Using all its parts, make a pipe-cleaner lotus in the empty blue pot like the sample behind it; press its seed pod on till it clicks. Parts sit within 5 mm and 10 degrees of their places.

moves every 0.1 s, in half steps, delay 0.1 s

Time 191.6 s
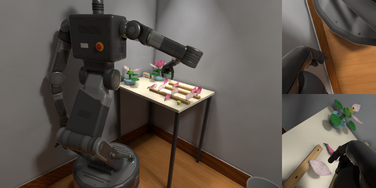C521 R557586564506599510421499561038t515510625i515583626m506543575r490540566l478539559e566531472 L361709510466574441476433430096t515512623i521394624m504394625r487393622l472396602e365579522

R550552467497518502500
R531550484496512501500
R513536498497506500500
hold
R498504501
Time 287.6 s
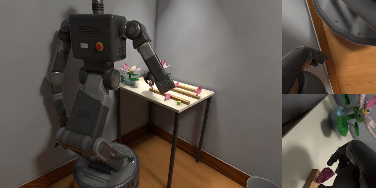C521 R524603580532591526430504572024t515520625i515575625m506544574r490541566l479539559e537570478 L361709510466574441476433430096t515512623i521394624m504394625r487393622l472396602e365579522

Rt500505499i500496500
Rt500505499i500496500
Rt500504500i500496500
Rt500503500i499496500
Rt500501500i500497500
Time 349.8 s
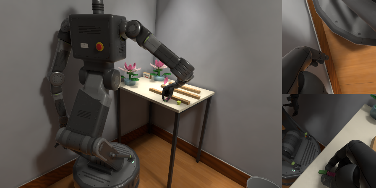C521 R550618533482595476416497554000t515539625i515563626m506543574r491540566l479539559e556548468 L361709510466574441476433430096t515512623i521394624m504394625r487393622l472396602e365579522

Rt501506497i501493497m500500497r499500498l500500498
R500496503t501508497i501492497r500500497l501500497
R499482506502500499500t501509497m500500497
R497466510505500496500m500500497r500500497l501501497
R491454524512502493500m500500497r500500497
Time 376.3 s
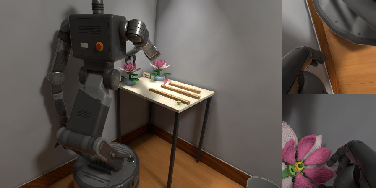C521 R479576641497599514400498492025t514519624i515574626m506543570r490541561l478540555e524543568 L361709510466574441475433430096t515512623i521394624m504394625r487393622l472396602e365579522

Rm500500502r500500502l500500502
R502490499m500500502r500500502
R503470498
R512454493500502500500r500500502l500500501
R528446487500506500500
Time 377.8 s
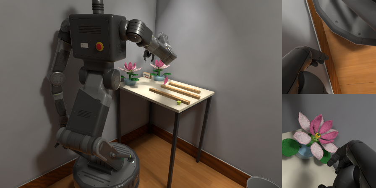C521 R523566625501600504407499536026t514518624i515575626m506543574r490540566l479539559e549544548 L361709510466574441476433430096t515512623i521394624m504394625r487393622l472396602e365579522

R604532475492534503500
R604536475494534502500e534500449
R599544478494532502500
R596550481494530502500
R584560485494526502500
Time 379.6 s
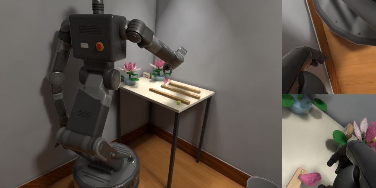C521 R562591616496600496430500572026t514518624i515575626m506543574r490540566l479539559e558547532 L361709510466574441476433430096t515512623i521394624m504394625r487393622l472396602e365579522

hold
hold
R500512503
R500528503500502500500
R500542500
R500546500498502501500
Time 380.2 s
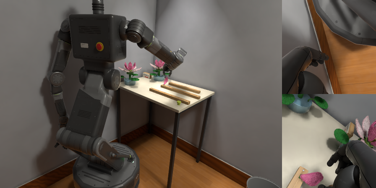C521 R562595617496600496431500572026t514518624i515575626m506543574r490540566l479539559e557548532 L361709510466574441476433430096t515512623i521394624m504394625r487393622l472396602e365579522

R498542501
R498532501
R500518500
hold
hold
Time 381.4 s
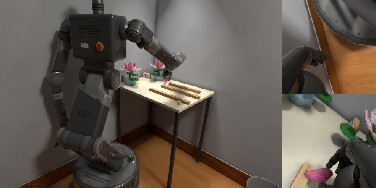C521 R562603616496600496431500573017t515523624i515568626m506543574r490540566l479539559e555551533 L361709510466574441476433430096t515512623i521394624m504394625r487393622l472396602e365579522

Rt501502500i501496499
Rt501507498i501491497m500501498r500501498l500500499
Rt501513497i502486496m500500497r500500497l500500497
Rt501515496i502486496m500500497l501500497
R500496503t501516496i502486496m500500497r500500497
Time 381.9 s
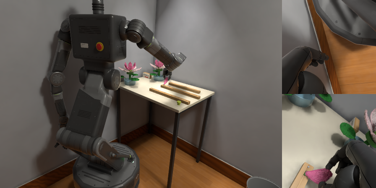C521 R562603616496600496431500573015t515524624i515565625m506544573r490540565l479539558e555551533 L361709510466574441476433430096t515512623i521394624m504394625r487393622l472396602e365579522

R500492503m500500497r500500497l501501497
R500482503m500500497
R500472503m500500497r500500497
R492456503500506500500m500500497r500500497l500500498
R480438503500516500500
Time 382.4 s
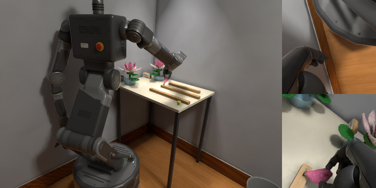C521 R562600616496600496431500573014t515525624i515565625m507544568r490540561l479540554e555550532 L361709510466574441476433430096t515512623i521394624m504394625r487393622l472396602e365579522

R459428506499526498500m500500497r500501497l500500498
R440428507500532497500
R429438509502536499500
R427446510502538499500m500501498r499501499l500501499
R428456511500540500500
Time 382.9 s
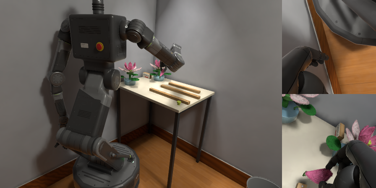C521 R551583618497600497449500586014t515525624i515565625m507544564r491541557l479540552e558551525 L361709510466574441476433430096t515512623i521394624m504394625r487393622l472396602e365579522

R426460511500540500500
R426466511500538500500r500502499l500501499
R428468511500538500500
R428470511500538500500
R428472511499538498500
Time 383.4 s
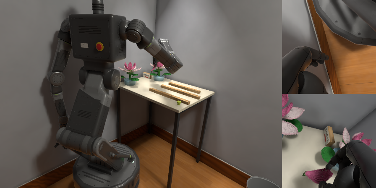C521 R533573620497600499480500598015t515525624i515565625m507545563r490543556l478542551e555554527 L361709510466574441476433430096t515512623i521394624m504394625r487393622l472396602e365579522

R426474511499538498500
R424476512499538498500
R421478512499538498500
R418480511499538498500
R414484512499536498500
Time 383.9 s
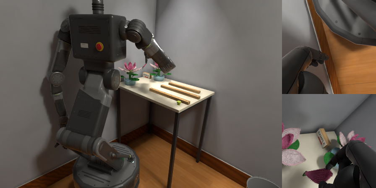C521 R514567622498600500514500599015t515525624i515565625m507545563r490543556l478542550e545557538 L361709510466574441476433430096t515512623i521394624m504394625r487393622l472396602e365579522

R411488512499534498500
R418498511499530498500e442494556
R436510511499524498500e464486542
R460522507499516498500e481490522
R482532503e491504502
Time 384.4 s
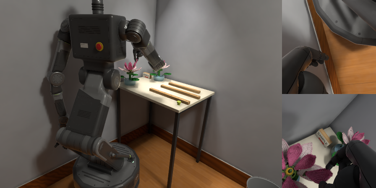C521 R493565625499600500541500591015t515525624i515565625m507545563r490543556l478542550e531557553 L361709510466574441475433430096t515512623i521394624m504394625r487393622l472396602e365579522

R496530501500502500500e497510492
hold
hold
hold
hold
hold
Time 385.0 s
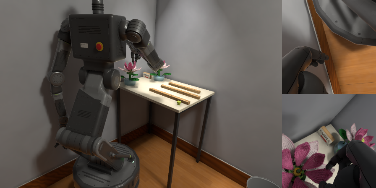C521 R491570625500600500544500590015t515525624i515565625m507545563r490543556l478542550e530558553 L361709510466574441475433430096t515512623i521394624m504394625r487393622l472396602e365579522

R504500502
hold
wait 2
R501506502
R498512501501502502500
R498514501
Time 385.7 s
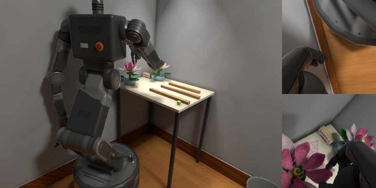C521 R491571625500600500544500590015t515525624i515565625m507545563r490543556l478542550e530558552 L361709510466574441475433430096t515512623i521394624m504394625r487393622l472396602e365579522

R500510503
R501506502
R503506500
R503504500
R502504499
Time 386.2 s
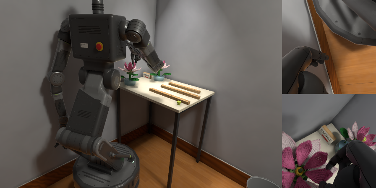C521 R490573625499600501544500590015t515525624i515565625m507545563r490543556l478542550e530559551 L361709510466574441475433430096t515512623i521394624m504394625r487393622l472396602e365579522

hold
R501504502
R502502503
hold
hold
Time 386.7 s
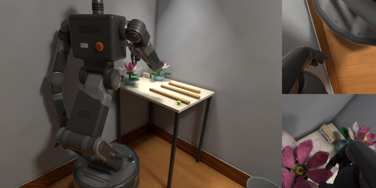C521 R490574625499600500544500590015t515525624i515565625m507545563r490543556l478542550e530560551 L361709510466574441475433430096t515512623i521394624m504394625r487393622l472396602e365579522

hold
hold
hold
hold
hold
hold
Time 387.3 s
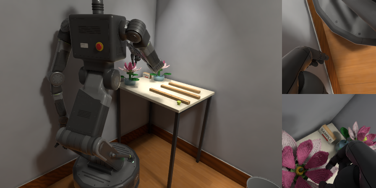C521 R490574625499600501544500590015t515525624i515565625m507545563r490543556l478542550e530560551 L361709510466574441475433430096t515512623i521394624m504394625r487393622l472396602e365579522

hold
R503504500
R503510500501500502500
R504512502
R504510502502500503500
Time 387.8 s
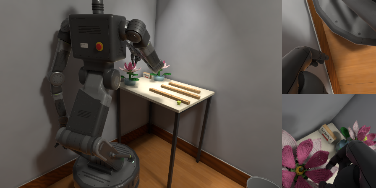C521 R490575625499600501544500590015t515525624i515565625m507545563r490543556l478542550e530560550 L361709510466574441475433430096t515512623i521394624m504394625r487393622l472396602e365579522

hold
hold
hold
Rt500511497i502489497
Rt500504499i501496499
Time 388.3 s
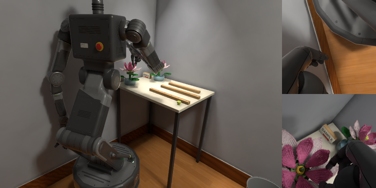C521 R491576625498600502544499590015t515525624i515565625m507545563r490543556l478542550e530561549 L361709510466574441475433430096t515512623i521394624m504394625r487393622l472396602e365579522

Rt500499500i500501500
Ri500501500
Rt501498500i500502500
Rt500498500i500502500
Rt500494500i500507500m500500502r500499501l500499501
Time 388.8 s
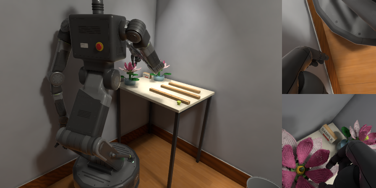C521 R491576625498600502544499590018t515523624i515567626m507545563r490543556l478542550e530561549 L361709510466574441475433430096t515512623i521394624m504394625r487393622l472396602e365579522

Ri500508500m500499506r500499502l501497503
Rt500497500i500506500r500498506l500499504
Rm500500506r500499504l500499503
R503496500t501501500m500500506r500497504l500500506
R503480500r500499505
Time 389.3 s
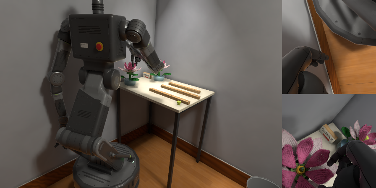C521 R491576625498600502544499590026t514518624i515575626m507544570r490541561l478540554e530561549 L361709510466574441475433430096t515512623i521394624m504394625r487393622l472396602e365579522

R504460499
R516444491
R530440477498498501500m499500501l501500501
R553448457497494500500r500500501
R569458443499490498500e564486459
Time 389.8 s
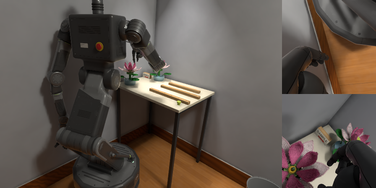C521 R494565621497600502544500590025t515519624i515575626m506544574r490540565l479539559e532558551 L361709510466574441475433430096t515512623i521394624m504394625r487393622l472396602e365579522

R581472431500486500500
R585484431498484501500
R590496437498482501500
R597502447499482498500
R601508454499480498500
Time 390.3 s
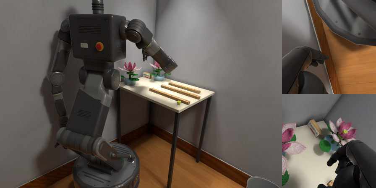C521 R515560605498600501532500595025t515519624i515575626m506544574r490540566l479539560e549556534 L361709510466574441476433430096t515512623i521394624m504394625r487393622l472396602e365579522

R603512457499480498500
R599514453500480500500
R593516445500482500500
R585520433500482500500
R576520428500482500500
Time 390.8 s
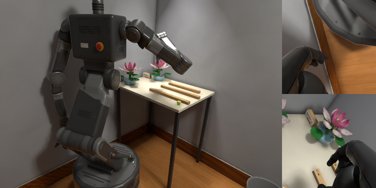C521 R540563591498600501515500599025t515519624i515575626m506544574r490540566l479539560e564548504 L361709510466574441476433430096t515512623i521394624m504394625r487393622l472396602e365579522

R559518433499484498500e524418382
R544516442499488498500e519406403
R533514450498490501500e508424424
R529516448498488501500e484478429
R527520440500486500500e457538430
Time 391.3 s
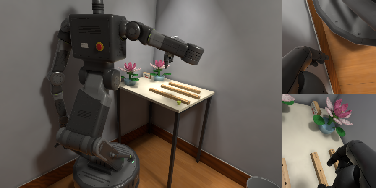C521 R552568575498600500503500600025t515519624i515575626m506544574r490540566l479539560e569529477 L361709510466574441476433430096t515512623i521394624m504394625r487393622l472396602e365579522

R526524428499486498500e442560426
R527530417499484498500
R530536407499482498500
R537544407497482500500
R543550410497482500500
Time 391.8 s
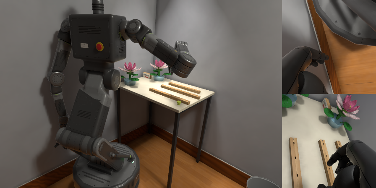C521 R560575555499600501488499599025t515519624i515575626m506544574r490540566l479539560e555540458 L361709510466574441476433430096t515512623i521394624m504394625r487393622l472396602e365579522

R546556415497482500500
R543560417497482500500
R535564421499482498500
R528568424499484498500
R515568431499490498500
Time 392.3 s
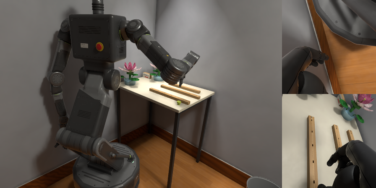C521 R570590533499600501473499596025t515519624i515575626m506544574r490540566l479539560e540545447 L361709510466574441476433430096t515512623i521394624m504394625r487393622l472396602e365579522

R504566439497494500500
R496556458
R495544476
R497524492
R497508500
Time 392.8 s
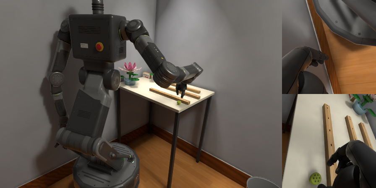C521 R571604521499600500470500595025t515519624i515575626m506544574r490540566l479539560e532548443 L361709510466574441476433430096t515512623i521394624m504394625r487393622l472396602e365579522

hold
R500498503500498500500
R500498503
hold
R498504504
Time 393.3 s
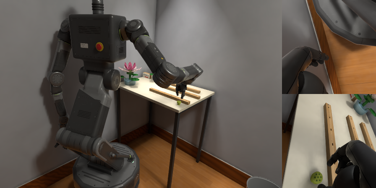C521 R571605521499600500469500595025t515519624i515575626m506544574r490540566l479539560e532549443 L361709510466574441476433430096t515512623i521394624m504394625r487393622l472396602e365579522

R500516503
R501528504
R501538504500500497500
R499540506
R500536503
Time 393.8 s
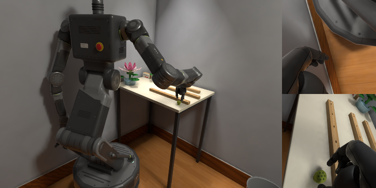C521 R571611521500600500469500595025t515519624i515575626m506544574r490540566l479539560e531550444 L361709510466574441476433430096t515512623i521394624m504394625r487393622l472396602e365579522

R500524503
hold
hold
hold
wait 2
R497498502
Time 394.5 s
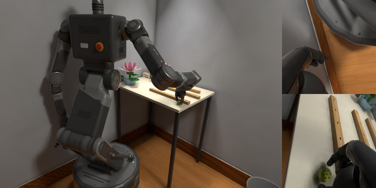C521 R571616522501600500469500595025t515519624i515575626m506544574r490540566l479539560e530553446 L361709510466574441476433430096t515512623i521394624m504394625r487393622l472396602e365579522

R497496502
hold
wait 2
Rt500505500i500494500
hold
Ri500494500
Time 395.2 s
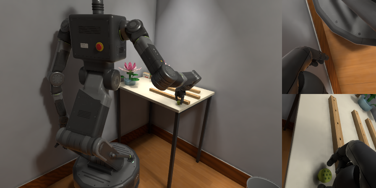C521 R571615522501600500469500595024t515519624i515574626m506544574r490540566l479539560e530553445 L361709510466574441476433430096t515512623i521394624m504394625r487393622l472396602e365579522

Rt500504500i500494499
Ri500494499
Rt500503500i500494500
Rt500504500
Rt499500500i500501500
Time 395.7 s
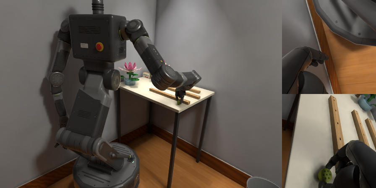C521 R571615522501600500469500595014t515525624i515565625m506543574r490540566l479539560e530553445 L361709510466574441476433430096t515512623i521394624m504394625r487393622l472396602e365579522

Rt500505499i500496498m500500499r500500499l500500499
Rt500510498i501490497m500500497r500500497l500500497
Rt502514496i502486496
Ri502488496m500500497r500500497
R498490504t502515496i502487496m500500497r500500497l501500498
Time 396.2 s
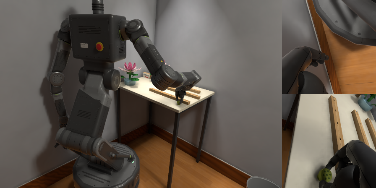C521 R571615522501600500469500595012t515527624i515563625m506544572r490540564l479539557e530553445 L361709510466574441476433430096t515512623i521394624m504394625r487393622l472396602e365579522

R499474508m500500497l501501498
R496454521m500500497r500500497l501501498
R487438540500498500500m500500497r500500497l500500498
R476430558500496500500
R464426572500494500500t501514497m500500497r500501497l500500498
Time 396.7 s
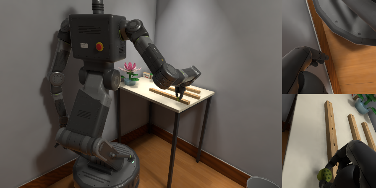C521 R570607525501600500468500595011t516527624i516564625m506544568r490540560l479540554e532551445 L361709510466574441476433430096t515512623i521394624m504394625r487393622l472396602e365579522

R452428579498494501500
R444432582498494501500m500500497l500501498
R441438582500494500500
R440442583501494502500m500501498r499501499l500501499
R438444584501492502500e560480550
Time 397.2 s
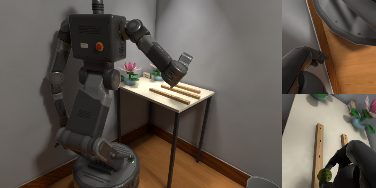C521 R559590544501600499464501593011t515527624i516564625m506544564r491541557l479541552e544548452 L361709510466574441476433430096t515512623i521394624m504394625r487393622l472396602e365579522

R437448585501492502500
R432448586502492499500r500502499
R429452586502492499500
R430454583501492502500e545496593
R433458581501494502500e520532603
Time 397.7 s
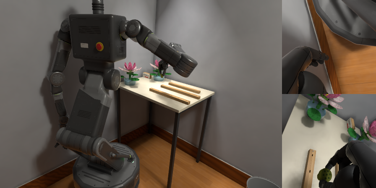C521 R542578565501600500457501590012t515527624i516564625m506545563r490543556l478541551e560541469 L361709510466574441476433430096t515512623i521394624m504394625r487393622l472396602e365579522

R433462581501494502500e503552613
R430464583501492502500e494550622
R427464585501492502500e486542631
R425464587502492499500e477534632
R422468586502492499500e469526631
